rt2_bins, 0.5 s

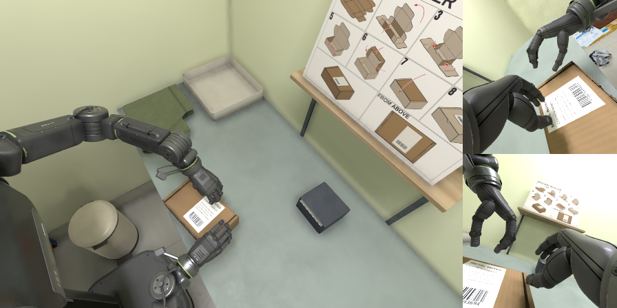R 457 -105 922, 74 35 -58, 65 -15 74, 37, tips 11 12 105, 18 62 105, 3 62 105, -10 61 102, -23 63 92. L 483 -4 918, 1 -2 -100, -28 96 -3, 27, tips 12 -20 105, 18 -59 105, 4 -59 106, -11 -59 102, -23 -60 92. Base. Camera 376 -316 1650, 30 46 -84, 82 -57 -2

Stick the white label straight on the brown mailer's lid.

0 156 91 152 128 129 126 61 128 116 128 128 142 128 128 142 128 128 141 128 129 139 128 107 200 141 128 128 138 64 128 136 128 128 119 128 128 119 128 128 119 128 127 118 127 128 128 128
